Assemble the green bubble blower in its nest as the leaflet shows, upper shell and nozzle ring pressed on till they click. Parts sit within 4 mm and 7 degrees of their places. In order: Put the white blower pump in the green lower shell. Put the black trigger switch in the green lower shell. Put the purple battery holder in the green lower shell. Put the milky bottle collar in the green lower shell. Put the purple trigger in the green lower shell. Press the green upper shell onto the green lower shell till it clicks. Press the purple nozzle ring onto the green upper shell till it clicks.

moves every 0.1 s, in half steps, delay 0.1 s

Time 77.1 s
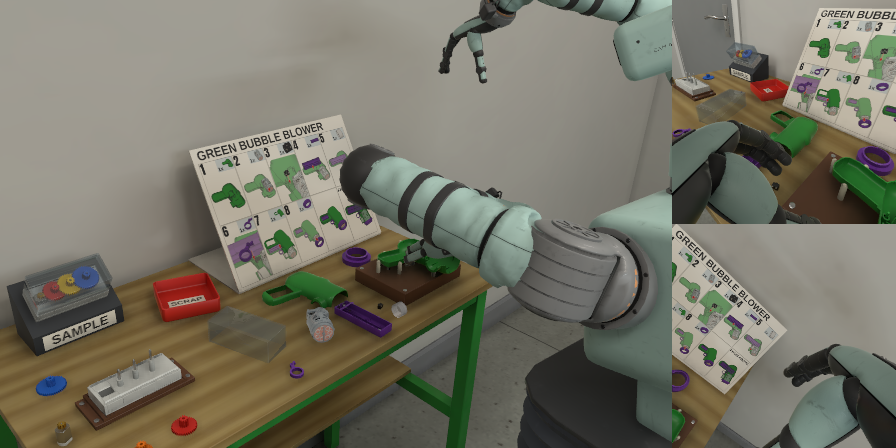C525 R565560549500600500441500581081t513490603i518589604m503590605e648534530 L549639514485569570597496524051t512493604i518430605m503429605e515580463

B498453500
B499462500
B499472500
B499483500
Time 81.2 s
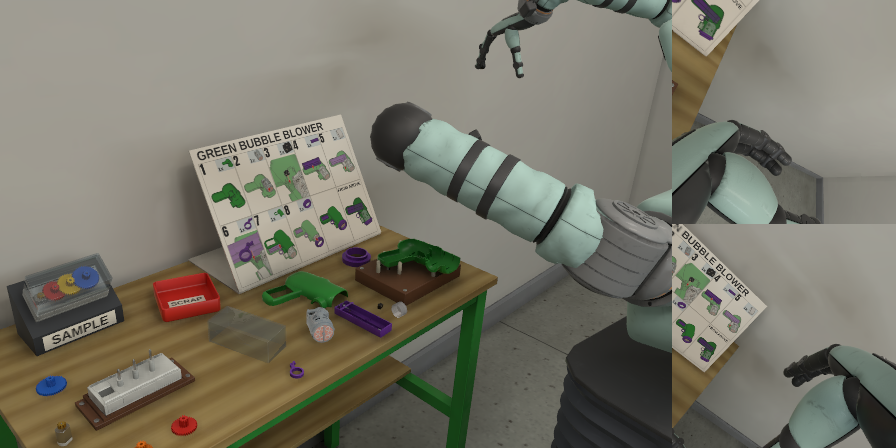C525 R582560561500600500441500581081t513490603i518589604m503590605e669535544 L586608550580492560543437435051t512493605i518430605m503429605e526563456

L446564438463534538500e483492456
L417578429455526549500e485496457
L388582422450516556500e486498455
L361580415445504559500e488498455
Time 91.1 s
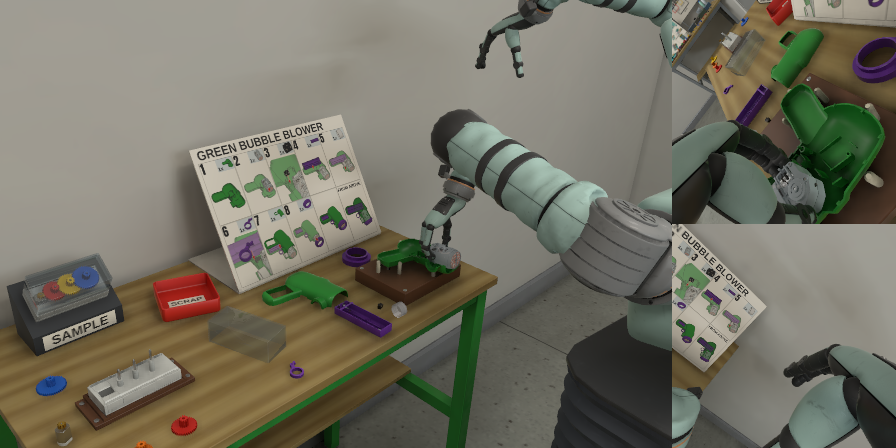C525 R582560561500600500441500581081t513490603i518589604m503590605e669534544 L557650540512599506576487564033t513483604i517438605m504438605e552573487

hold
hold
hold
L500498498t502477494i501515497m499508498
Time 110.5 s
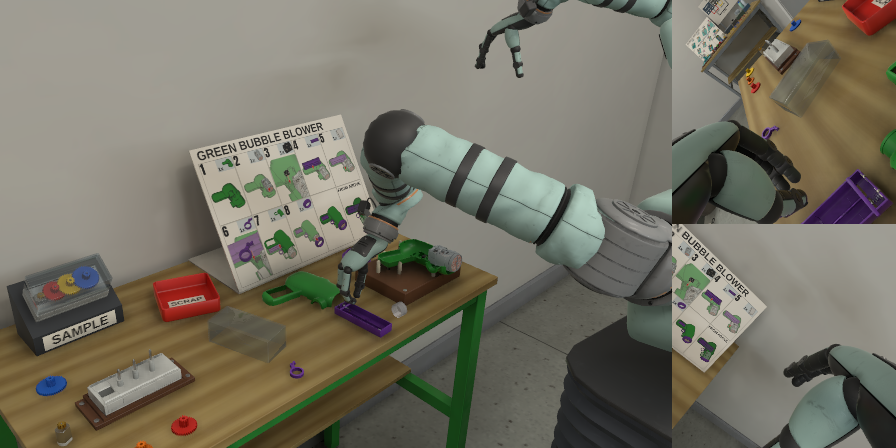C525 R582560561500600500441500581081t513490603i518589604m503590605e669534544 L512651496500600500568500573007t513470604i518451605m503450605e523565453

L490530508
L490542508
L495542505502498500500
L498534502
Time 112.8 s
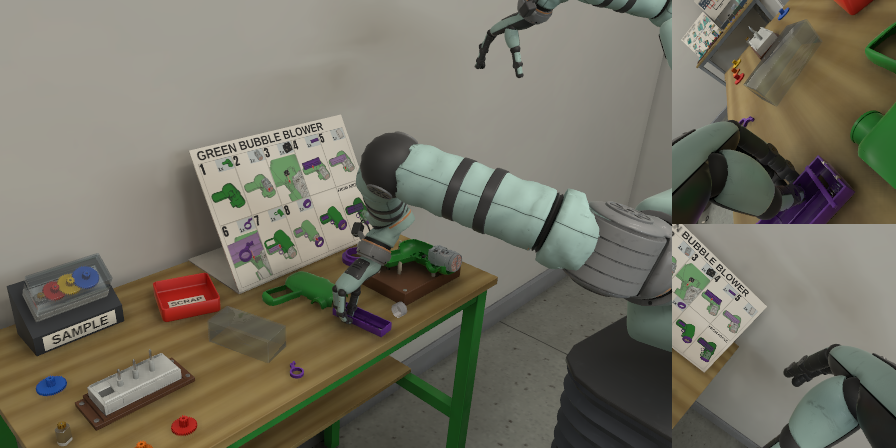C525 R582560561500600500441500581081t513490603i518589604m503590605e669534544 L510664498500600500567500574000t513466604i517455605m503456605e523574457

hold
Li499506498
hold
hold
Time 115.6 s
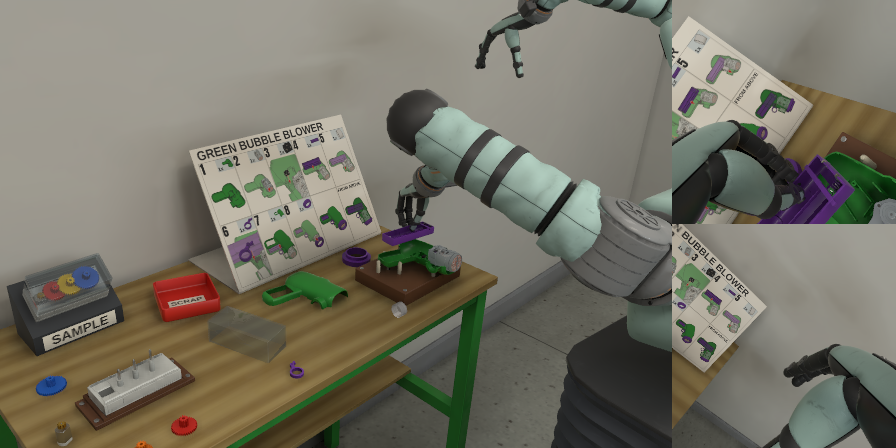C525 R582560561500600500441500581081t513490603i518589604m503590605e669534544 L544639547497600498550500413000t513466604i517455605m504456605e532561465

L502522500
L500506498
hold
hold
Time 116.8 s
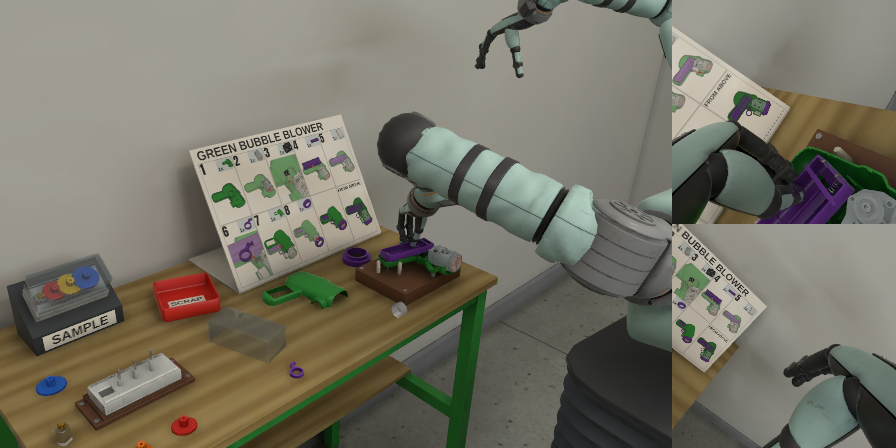C525 R582560561500600500441500581081t513490603i518589604m503590605e669534544 L544650547502600501544501410000t513465604i517455605m504456605e529569465

L502508498497500506500
L504506499497500506500
L502502498
L502498498500500502500
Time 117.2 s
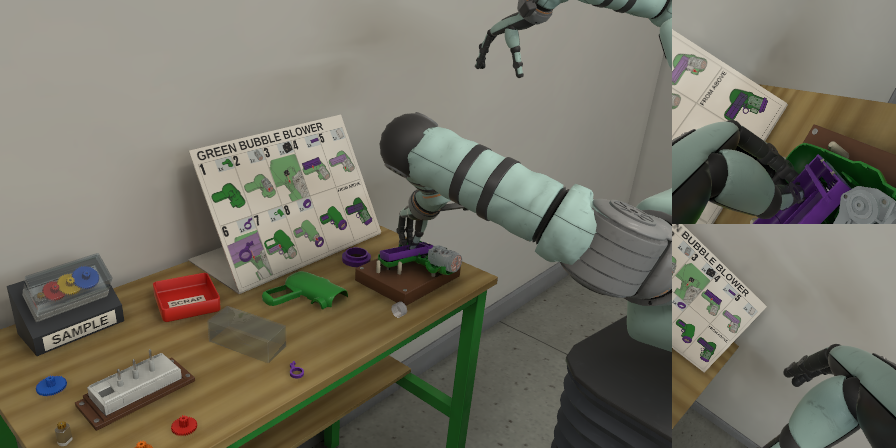C525 R582560561500600500441500581081t513490603i518589604m503590605e669534544 L544652547498600499544500410000t513465604i517455605m504456605e530569467

hold
hold
Lt500493498i500505499m500503499
Lt500498499i500502499m500501499
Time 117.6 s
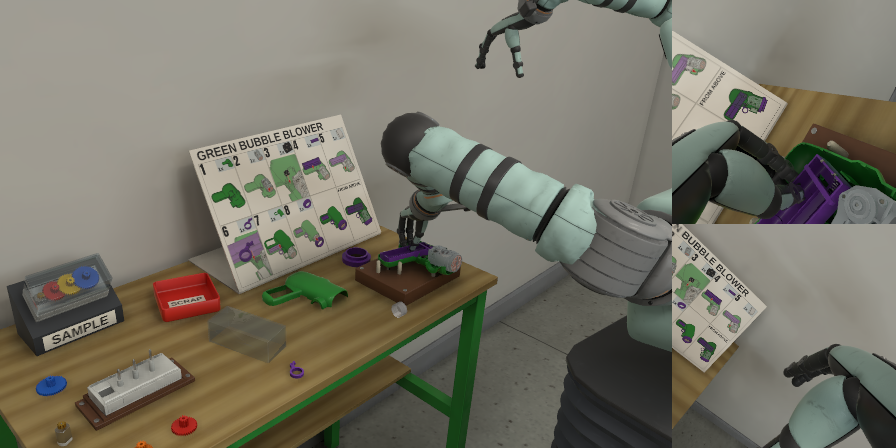C525 R582560561500600500441500581081t513490603i518589604m503590605e669534544 L544652547498600499544500410000t513465604i517455605m504456605e531569467

Lt500501500i500499500m500499500
Lt500501500i500498500m500499500
Lt500501500i500498500m500498500
Lt500501500i500498500m500498500
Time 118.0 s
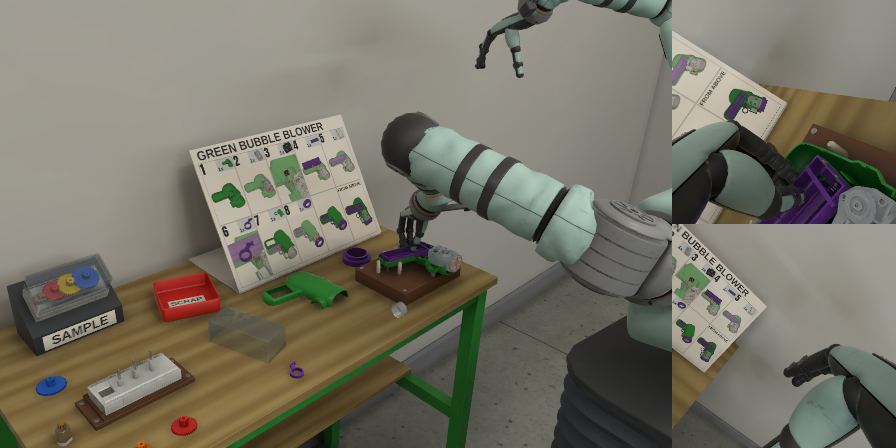C525 R582560561500600500441500581081t513490603i518589604m503590605e669534544 L544652547498600499544500410000t513467604i518454605m504454605e531569467

hold
Lt500501500m500498500
Lt500501500
Lt500502500
hold
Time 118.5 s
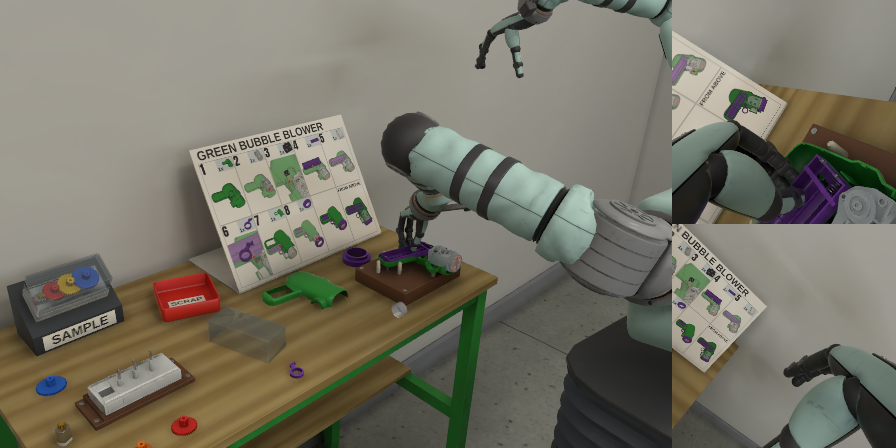C525 R582560561500600500441500581081t513490603i518589604m503590605e669534544 L544652548498600499544500410004t513468604i518452605m504452605e531569467

Lt500501500
hold
hold
L500486498
L500472498
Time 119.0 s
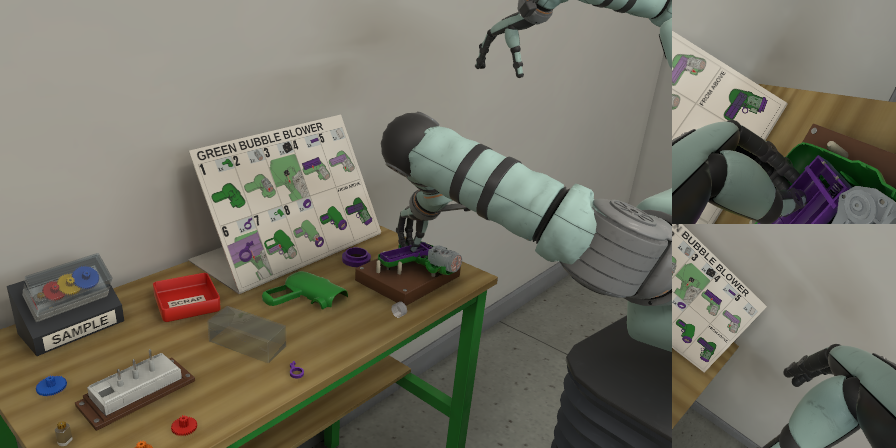C525 R582560561500600500441500581081t513490603i518589604m503590605e669534544 L544652548498600499544500410005t513469604i518452605m504451605e531569467

L502450498
L502432498
L503434496
L503450496
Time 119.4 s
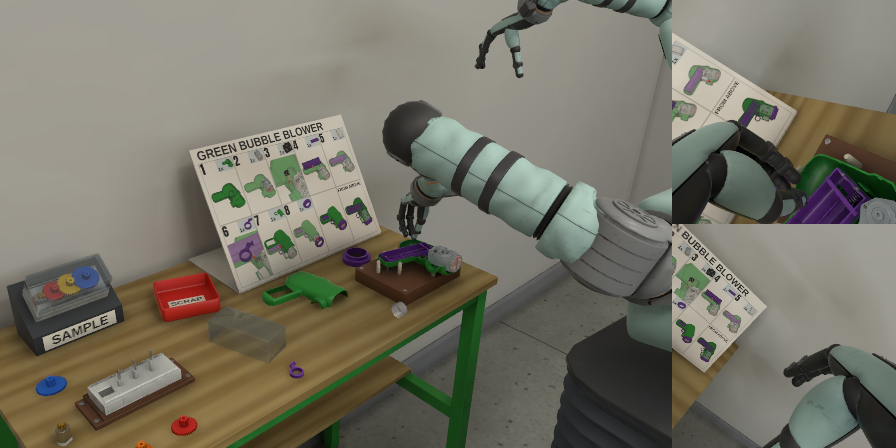C525 R582560561500600500441500581081t513490603i518589604m503590605e669534544 L544642548498600499544500410005t513470604i518452605m504451605e531563465

L500472498
hold
hold
hold
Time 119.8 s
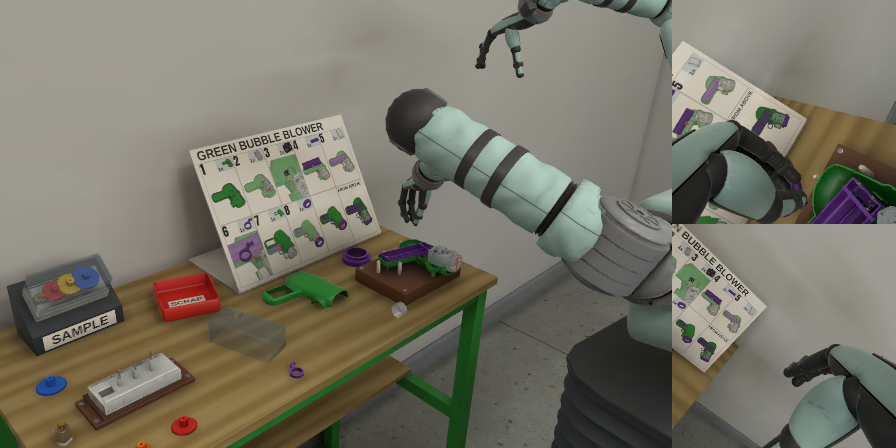C525 R582560561500600500441500581081t513490603i518589604m503590605e669534544 L544636547498600499544500410005t513470604i518452605m504451605e531560463

Li500499500
Lt500505501i500494501m500502498
Lt500517503i499481503m500511487
Lt500530501i497468501m501514471
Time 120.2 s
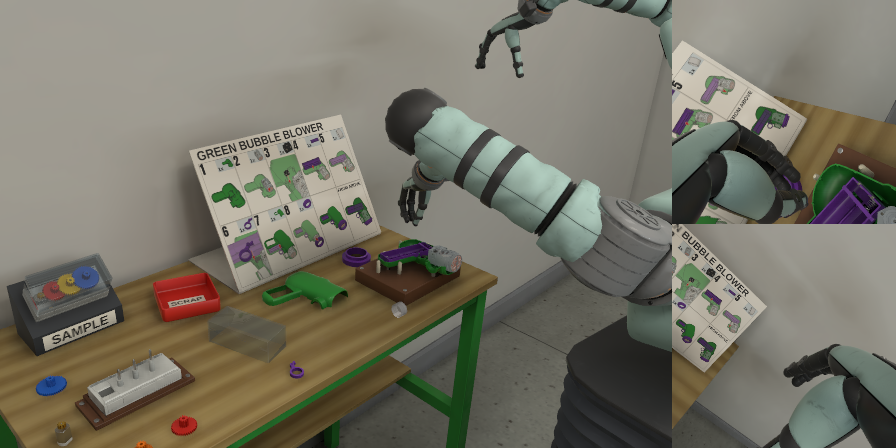C525 R582560561500600500441500581081t513490603i518589604m503590605e669534544 L544636547498600499544500410009t513472605i518448606m504453604e531560463

Lt500534498i496467497m502509464
Lt500526496m501501472
Li498490497
hold
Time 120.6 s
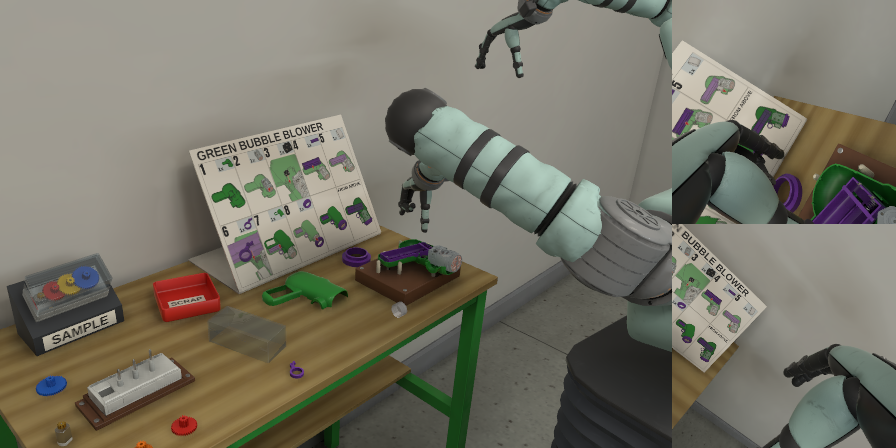C525 R582560561500600500441500581081t513490603i518589604m503590605e669534544 L544636547498600499544500410055t512507604i514415605m505464565e531560463

hold
hold
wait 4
L502488498t500491502i499503501
L502482498t500486501i499508501
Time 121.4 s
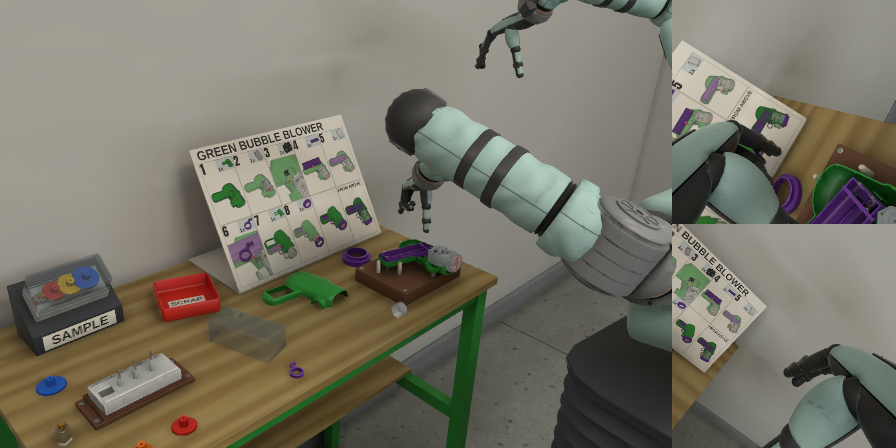C525 R582560561500600500441500581081t513490603i518589604m503590605e669534544 L544636547498600499544500410061t512511603i513411604m505464563e531560463

L500486498t500484501i499512501
Lt500488500i500512500
Lt500488500i500512500
L502496498t500494500i500512500
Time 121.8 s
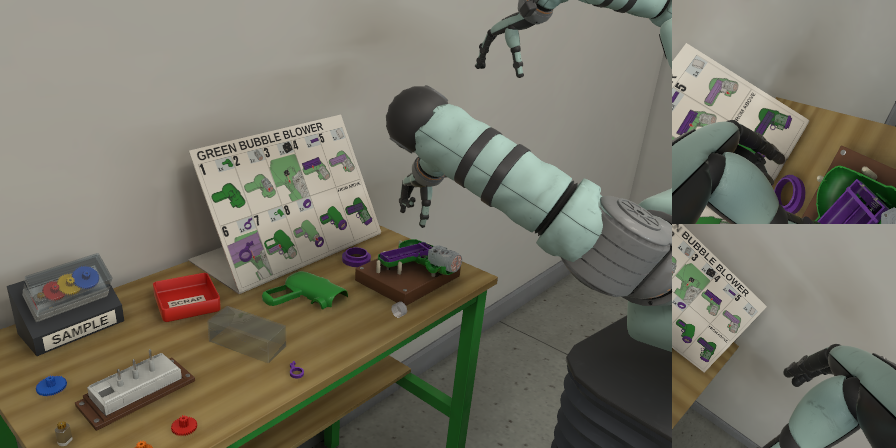C525 R582560561500600500441500581081t513490603i518589604m503590605e669534544 L544634547498600499544500410038t512495604i512424605m505464563e531559463

Lt500494500i500505500
Li500505500
Li501503500m500500499
Lt500501500i500502500
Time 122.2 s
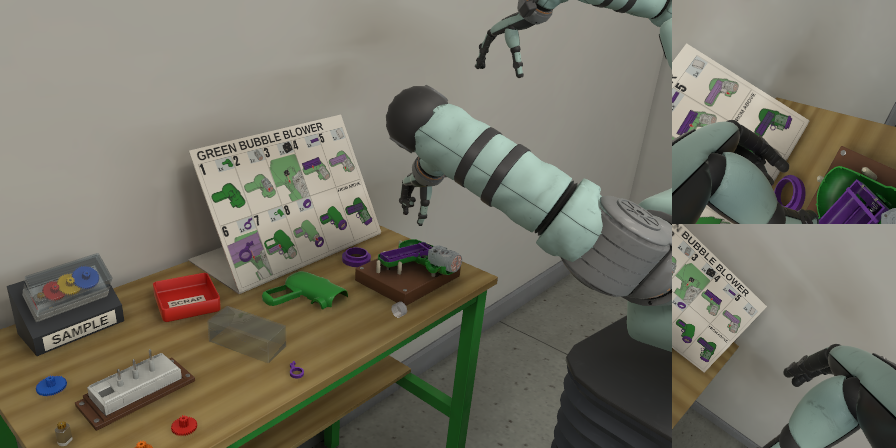C525 R582560561500600500441500581081t513490603i518589604m503590605e669534544 L544634547498600499544500410026t512487604i512433605m505464563e532559463

L502496498t500498500i500503500
Lt501500500i499500500
Li500499500
Li500499500
L501498496500496498500
L497500493500478490500
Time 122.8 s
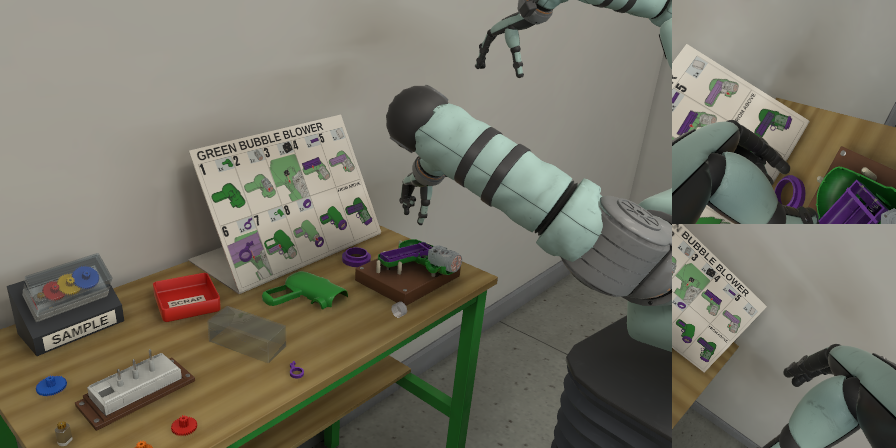C525 R582560561500600500441500581081t513490603i518589604m503590605e669534544 L544634548498600499544500410024t513486604i512435605m505464562e532558463

L488502488498448475500t499500500
L481506478499414459500e501504504
L479508472498386451500e503504507
L480506466497368449500e504506511
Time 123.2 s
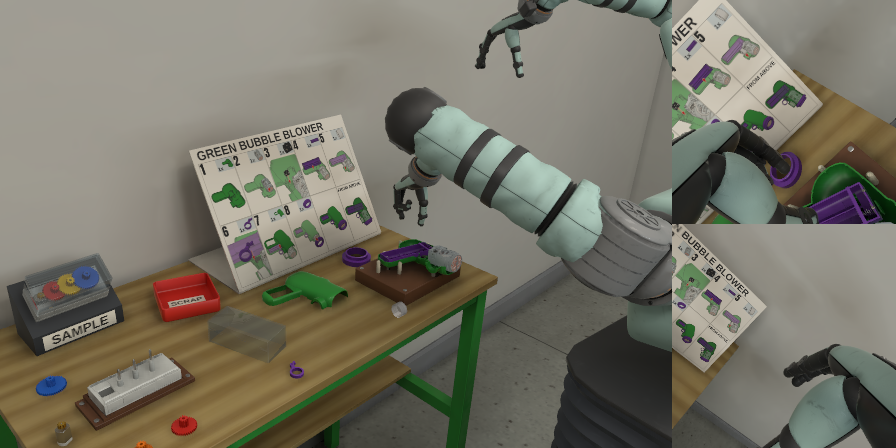C525 R582560561500600500441500581081t513490603i518589604m503590605e669534544 L542635545516599501574489433024t513486604i512435605m505464562e531559463

L483504460494358452500e505504509
L487502459490364462500
L495500461487382471500
L502498468487410480500
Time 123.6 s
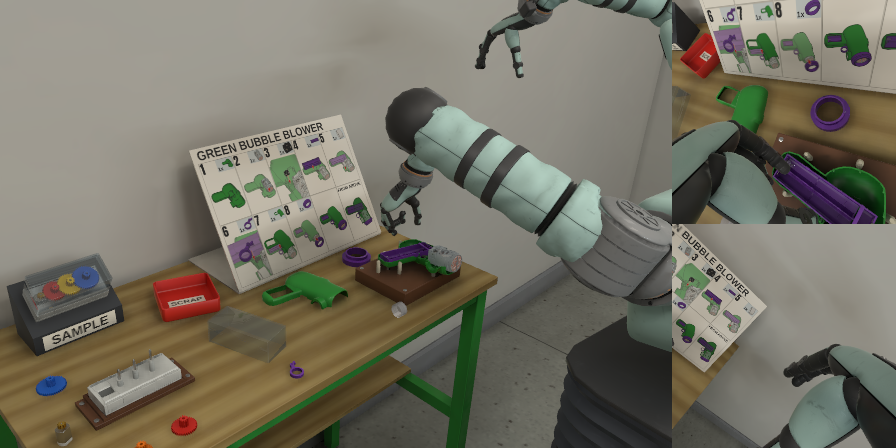C525 R582560561500600500441500581081t513490603i518589604m503590605e669534544 L538636538536589528587457525024t512486604i512435605m505464562e531560463

L504496478490446488500
L502496490495476495500
hold
L502498498
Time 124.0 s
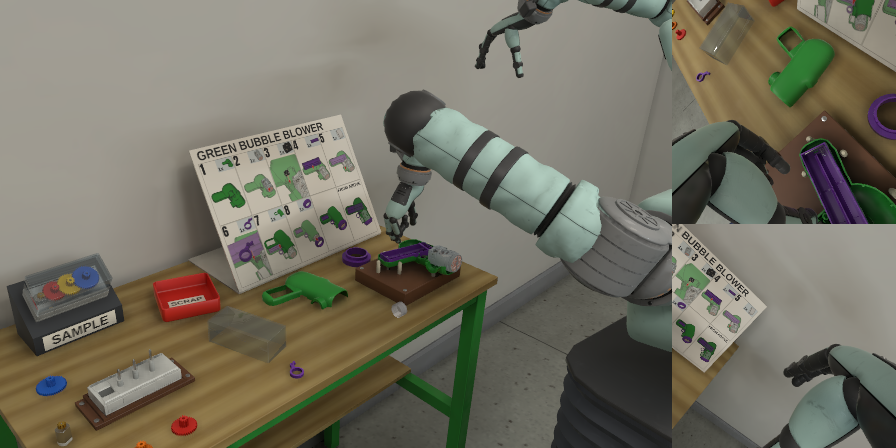C525 R582560561500600500441500581081t513490603i518589604m503590605e669534544 L538636534530588538561452563024t512486604i512435605m505464562e531560463

hold
hold
L498500489496488499500
L493508470489458494500e503502505
L487514445475418490500e500504500
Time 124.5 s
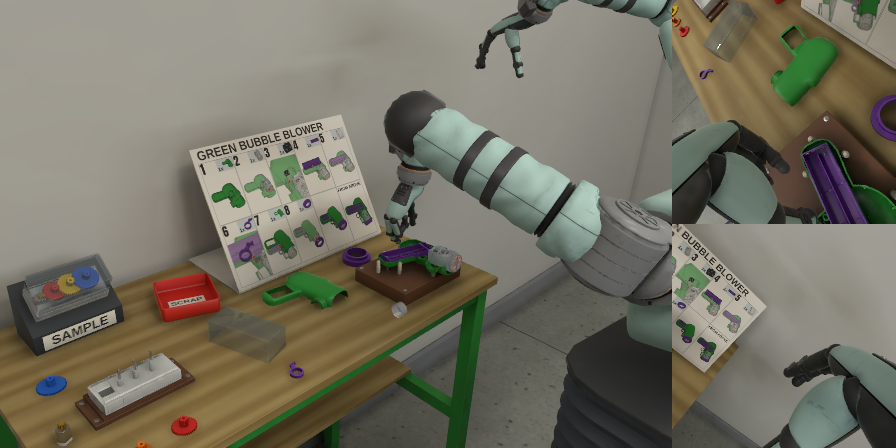C525 R582560561500600500441500581081t513490603i518589604m503590605e669534544 L538636533529588538559453566024t512486604i512435605m505464562e531561463

L487514423463386490500e494512501
L495508412451370491500e494514501
L507498416444372494500e497510504
L514490431446390497500e497512504
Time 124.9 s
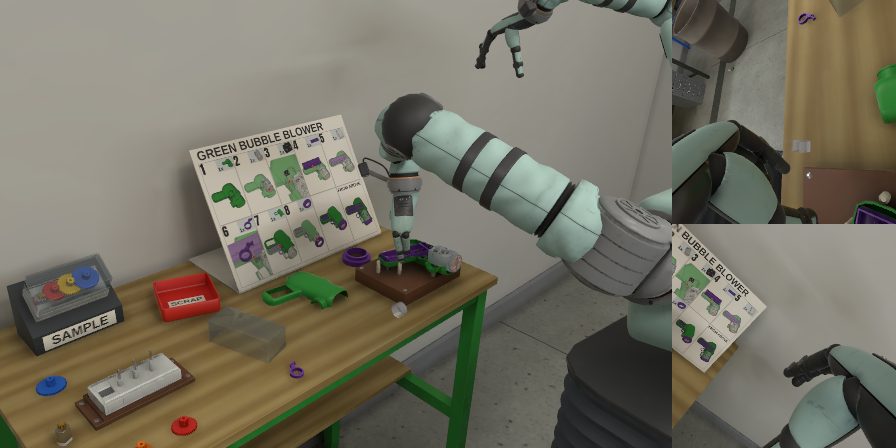C525 R582560561500600500441500581081t513490603i518589604m503590605e669534544 L535640518508596528489473595024t512486604i512435605m505464562e530561462

L514486456460424499500e499508504
L508488477478462500500e501506506
hold
L503498496
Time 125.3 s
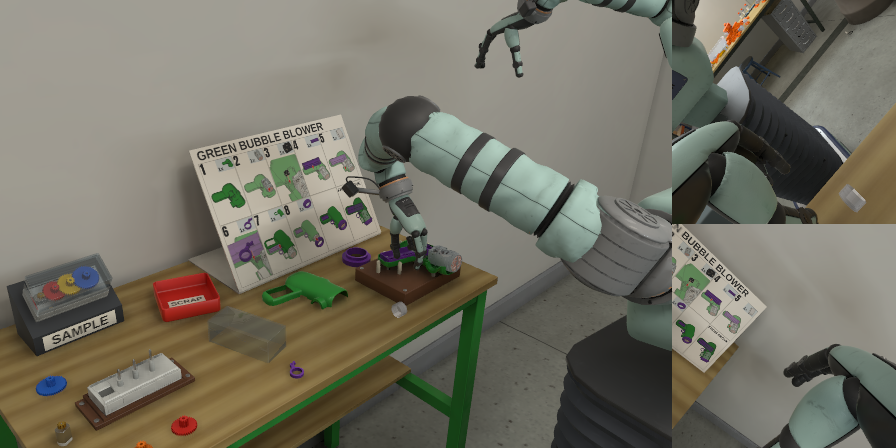C525 R582560561500600500441500581081t513490603i518589604m503590605e669534544 L537638507500600501436499577024t512486604i512435605m505464562e529562462

hold
hold
L502522498
L502548498
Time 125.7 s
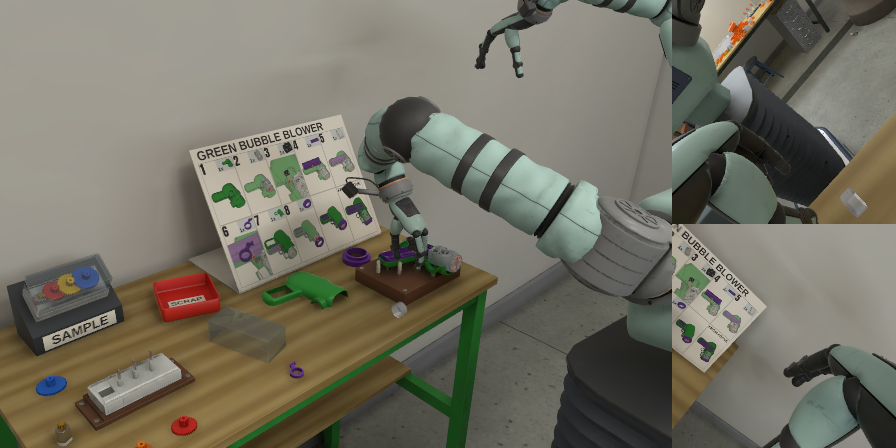C525 R582560561500600500441500581081t513490603i518589604m503590605e669534544 L537638507500600500435500576024t512486604i512435605m505464562e529562462

L500552498500500500500
L502540498
L503522496
hold
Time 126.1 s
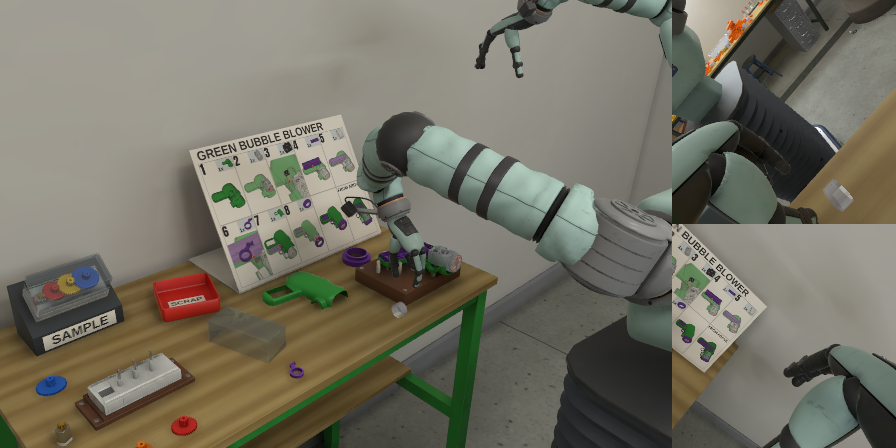C525 R582560561500600500441500581081t513490603i518589604m503590605e669534544 L537649507500600500435500576024t512486604i512435605m505464562e529569464

hold
L502496498
L500500498
L493520491500496500500
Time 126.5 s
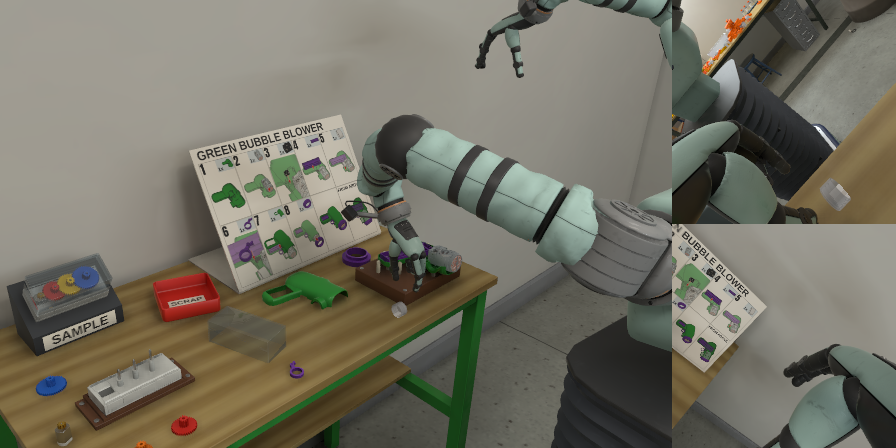C525 R582560560500600500441500581081t513490603i518589604m503590605e669534544 L537650507500600500435500576024t512486604i512435605m505464562e528569464

L489538484500494500500
L490542488500496500500
L495538493500498500500
L501530496
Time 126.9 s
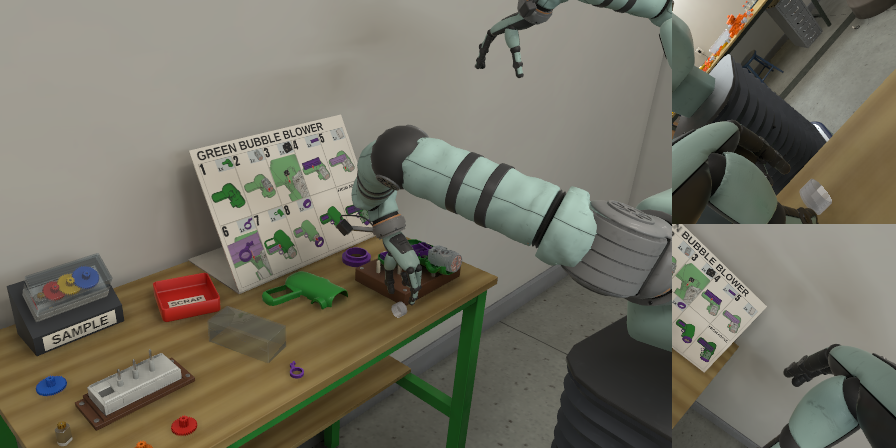C525 R582560561500600500441500581081t513490603i518589604m503590605e669534544 L535657505500600500433500574024t512486604i512435605m505464562e527574464

L505518497
L502508498
hold
hold
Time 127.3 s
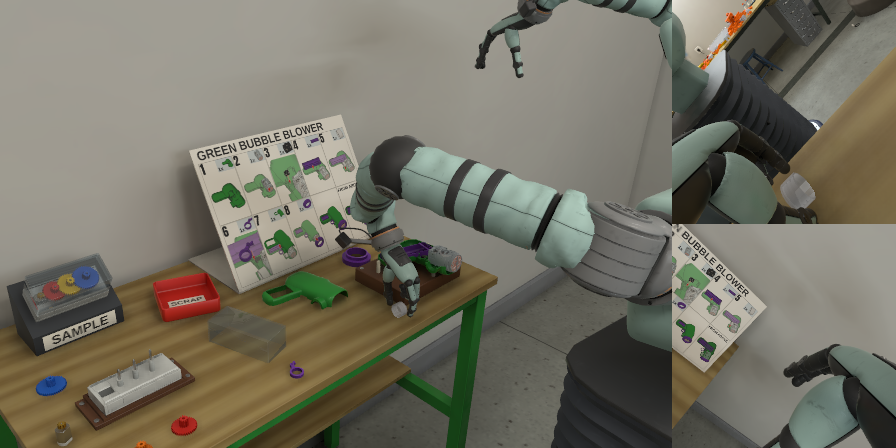C525 R582560561500600500441500581081t513490603i518589604m503590605e669534544 L535662504500600500433500574024t512486604i512435605m505464562e527577464

L502496498
Lt500497500i500503500
Lt500495500i500505500
Li500505500
Lt500495500i500505500
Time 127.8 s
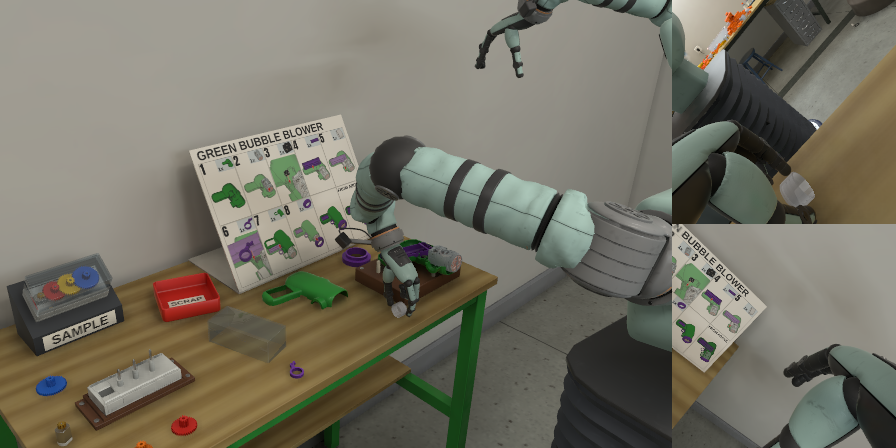C525 R582560561500600500441500581081t513490603i518589604m503590605e669534544 L535662504500600500433500574019t512483605i513439605m505464562e527577464

Lt500496500i500505500
Lt500496500i500505500
Lt500496500i500505500
Lt500498499i500503499
Lt501495498i501506498m500500498
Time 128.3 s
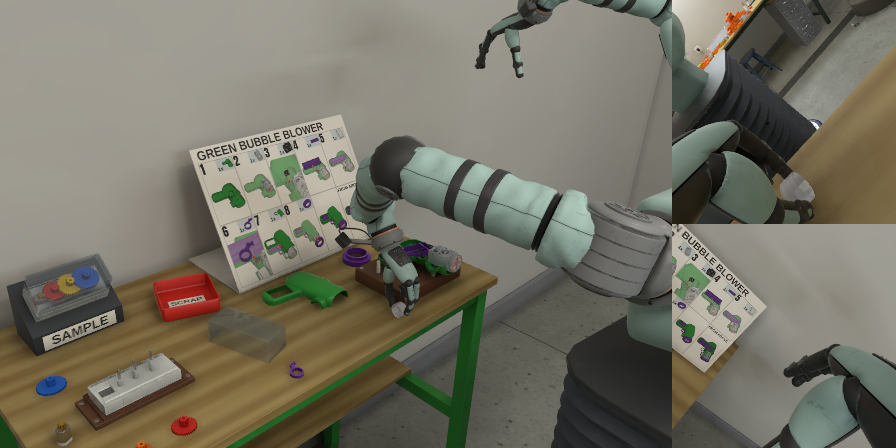C525 R582560561500600500441500581081t513490603i518589604m503590605e669534544 L535662504500600500433500574013t512479605i512443606m505464562e527577464

Lm500500497
Lt501493499i501506499
Lt500493499m500500497
hold
L502496498m500500498
L502488498
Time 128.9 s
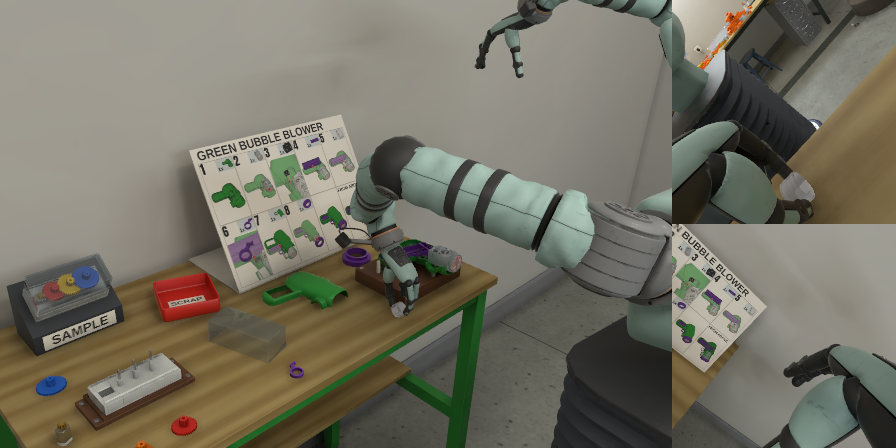C525 R582560561500600500441500581081t513490603i518589604m503590605e669534544 L535662504500600500433500574013t513479604i513444605m505463558e527577464

L502476498
L502462498
L502446498
L502422498
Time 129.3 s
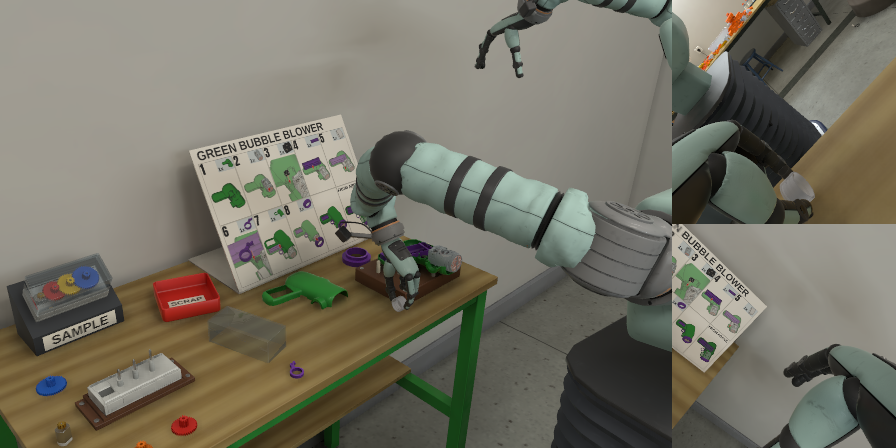C525 R582560561500600500441500581081t513490603i518589604m503590605e669534544 L535658505500600500433500574012t513479604i513444605m505464557e527574463

L506408501m500499499
L523424522
L542450550
L557474571500502498500
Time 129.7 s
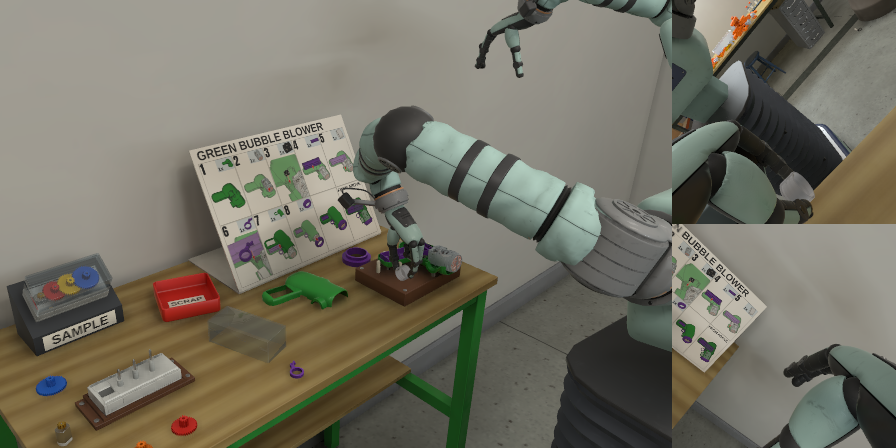C525 R582560560500600500441500581081t513490603i518589604m503590605e669534544 L536641507500600500433500574013t513479604i513444605m505463556e528565461

L564490578
L564498576
L559502567500502500500
L539516541
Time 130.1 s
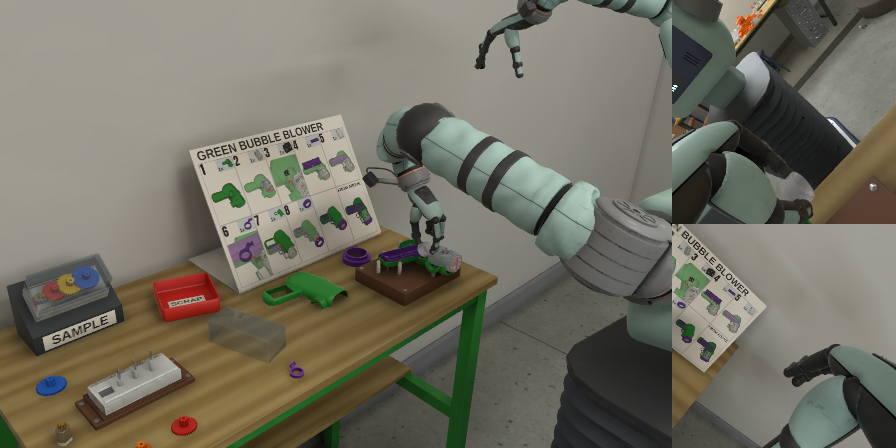C525 R582560561500600500441500581081t513490603i518589604m503590605e669534544 L549638523501600500434501575013t513479604i513444605m505463556e538568475

L519528518
L506522503
hold
hold
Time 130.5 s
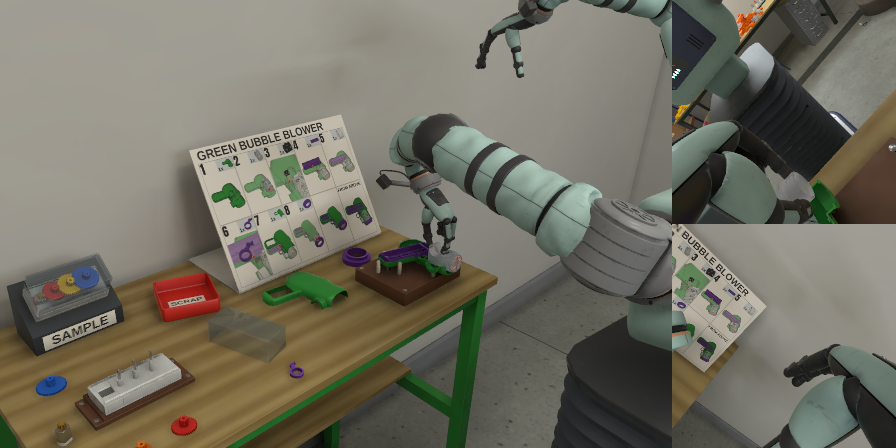C525 R582560561500600500441500581081t513490603i518589604m503590605e669534544 L554643529501600500434501575013t512479604i513444605m505463556e544573481

L501498496502500500500
hold
hold
L502496498
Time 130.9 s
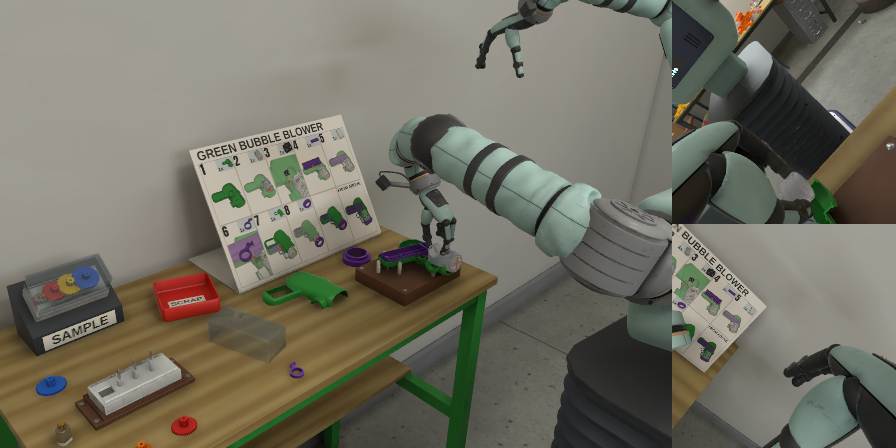C525 R582560561500600500441500581081t513490603i518589604m503590605e669534544 L554643529501600501434500575013t512479604i513444605m505463556e543573481

hold
L503504496500498500500e507504507
L503516496
L502522498500498500500
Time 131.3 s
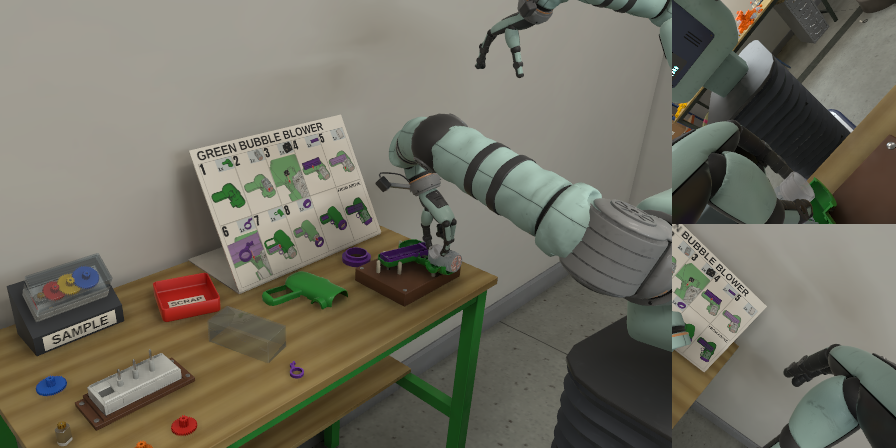C525 R582560561500600500441500581081t513490603i518589604m503590605e669534544 L554644529501600500434500575013t512479604i513444605m505463556e544573481

L500522498
L501518496
L501512496
L503508496
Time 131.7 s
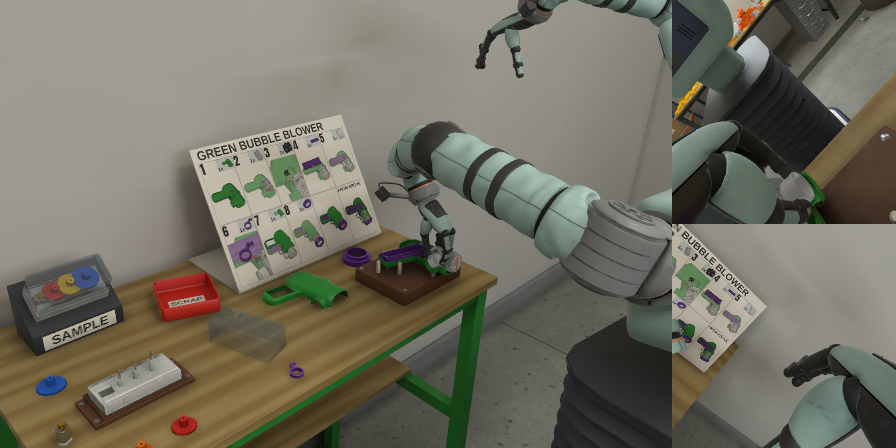C525 R582560561500600500441500581081t513490603i518589604m503590605e669534544 L554649529501600500433501574013t512479604i513444605m505463556e544577482

hold
hold
hold
L500498498t500497500i500503500
Lt500501500i500501500
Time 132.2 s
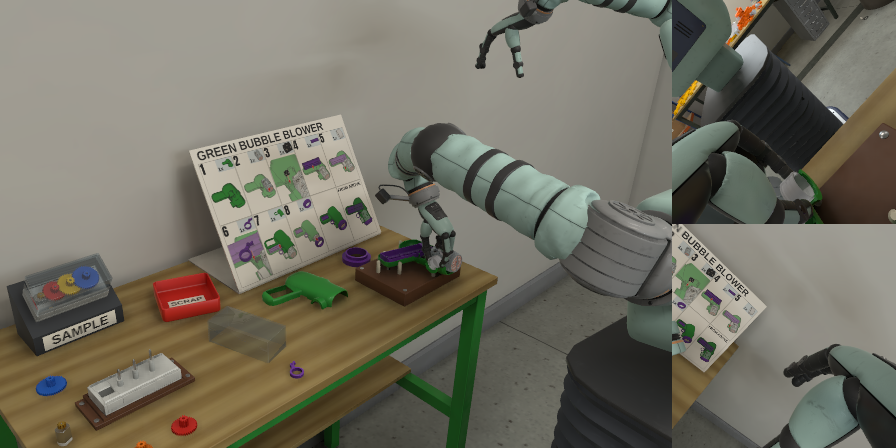C525 R582560561500600500441500581081t513490603i518589604m503590605e669534544 L554650529501600500433500574013t513479604i513444605m505463556e544577482

Li500499500
Lt500502500i500499500
Lt500502500i500498500
Lt500503500i500497500
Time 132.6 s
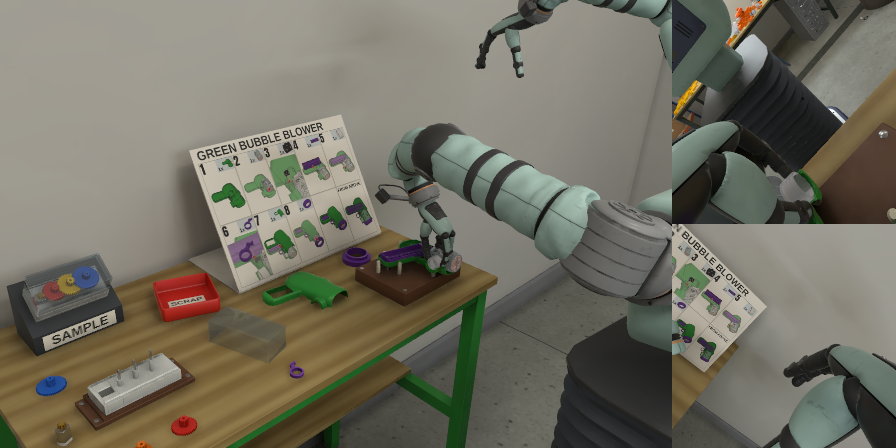C525 R582560561500600500441500581081t513490603i518589604m503590605e669534544 L554650530501600500433500574015t512480604i513442606m505463556e544577483

Lt500504500
Lt500505500
hold
hold
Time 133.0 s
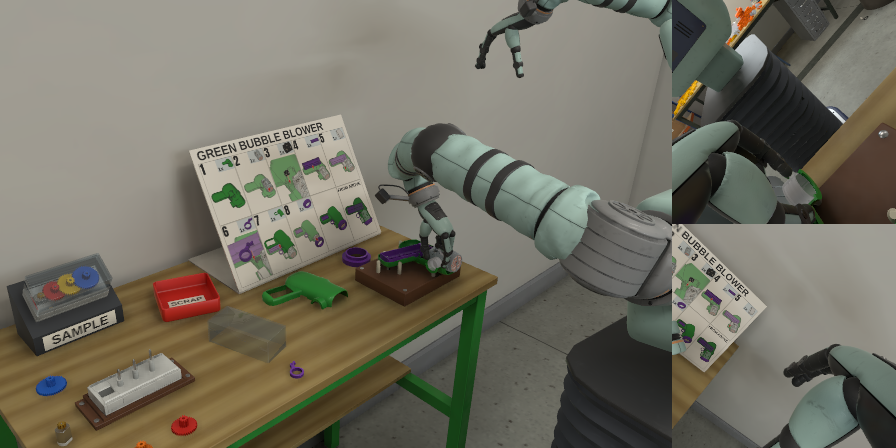C525 R582560561500600500441500581081t513490603i518589604m503590605e669534544 L554650530501600500433500574020t512483604i513439606m505463556e544577483

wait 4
L501498496t501501500
hold
hold
L501498496
hold
L501488496t500500501
L501474496
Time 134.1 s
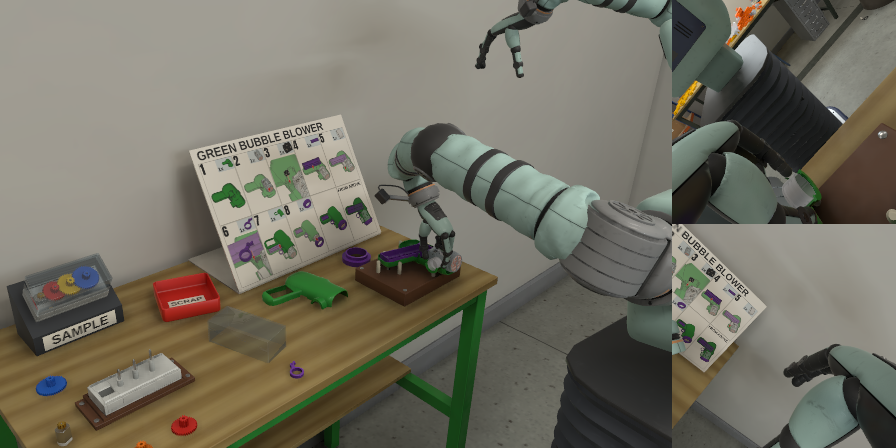C525 R582560561500600500441500581081t513490603i518589604m503590605e669534544 L554650529501600500433500574022t513485604i513439606m505463556e544577482

L503454496t500498500i500499499m500501502
L503440496m500501504
L503444496i500499500m500500505
L503456496m500500504
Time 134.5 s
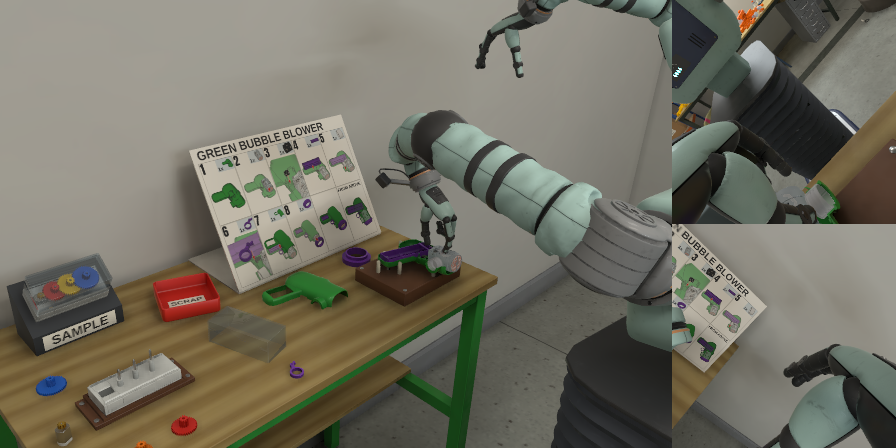C525 R582560561500600500441500581081t513490603i518589604m503590605e669534544 L554640529501600501433500574020t513483604i513438605m505464559e543572481

L500474498
hold
Lm500500501
L503498496
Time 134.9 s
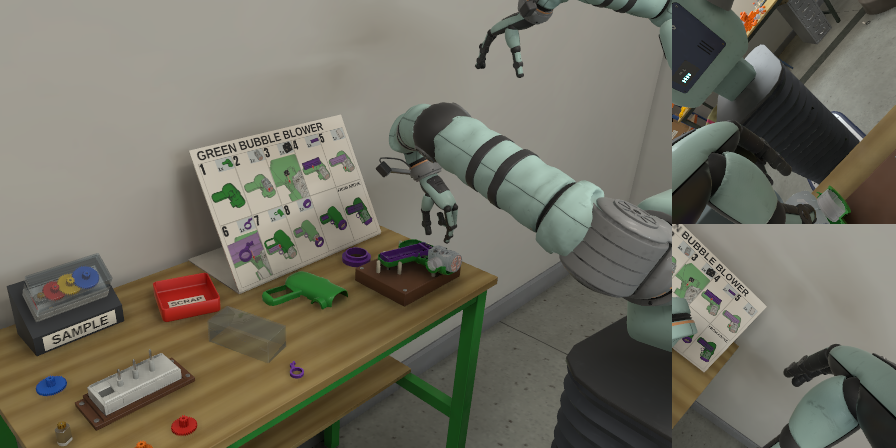C525 R582560561500600500441500581081t513490603i518589604m503590605e669534544 L554636529501600500433500574020t513483604i513438606m505464562e544569480

hold
Lt500503501i500497501
Lt500511502i500488501
Lt500520501i500480500
Lt500523498i500478497
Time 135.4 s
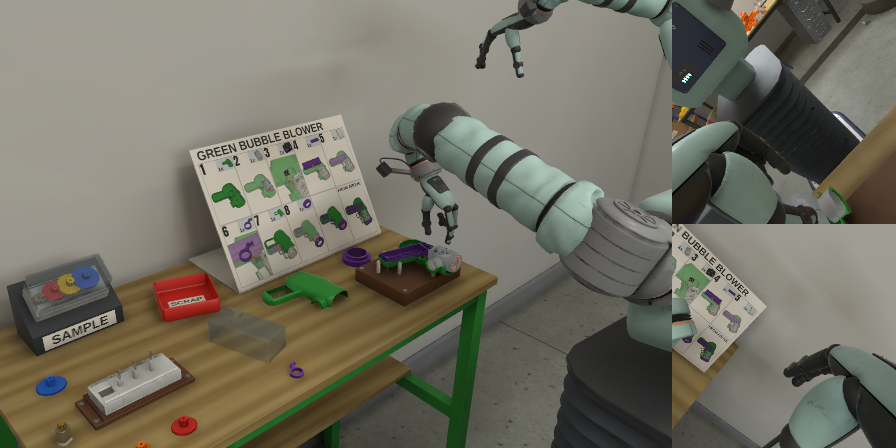C525 R582560561500600500441500581081t513490603i518589604m503590605e669534544 L554636529501600500433500574026t513487605i513433607m505464562e544569480

Lt500517497
hold
hold
hold
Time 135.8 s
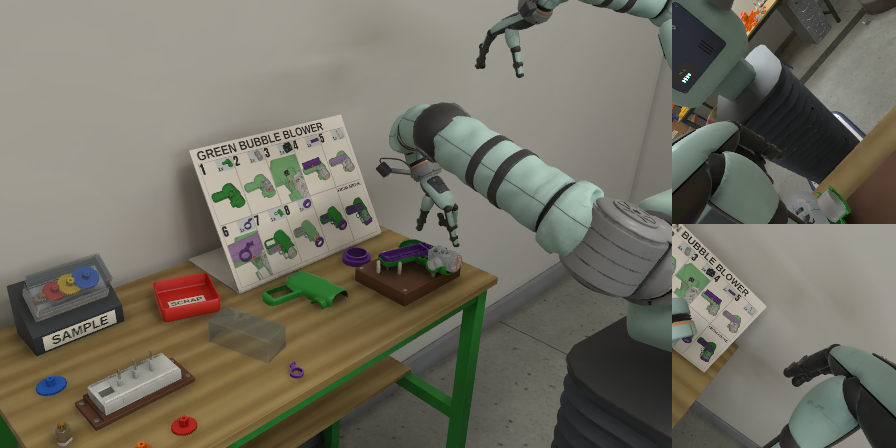C525 R582560561500600500441500581081t513490603i518589604m503590605e669534544 L554636529501600500433500574057t513509604i513415605m505463562e544569480

L501490496t500498500i500502500
L501484496t500492501i500507496
L503486496t500490498i500510491
Lt500488492i500509488
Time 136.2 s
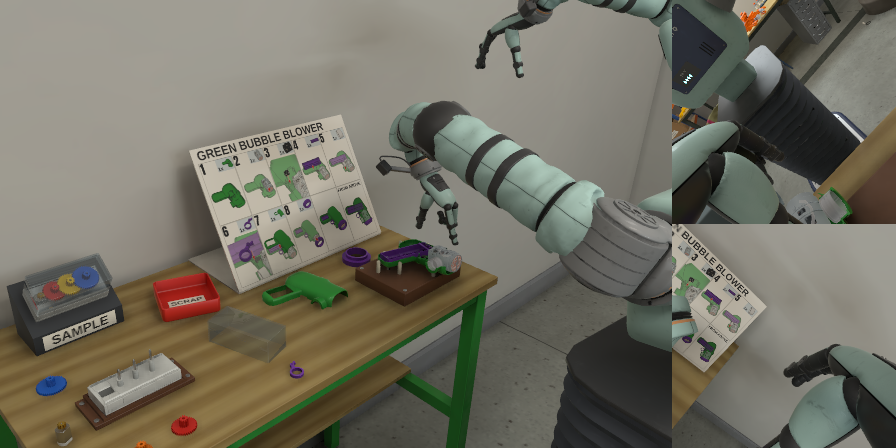C525 R582560561500600500441500581081t513490603i518589604m503590605e669534544 L554634529501600500433500574053t513507604i512419606m505463562e544568480

Lt500487487i501509489
L500498498t500489489i501510494
Lt501489493i501508497
Li500502499
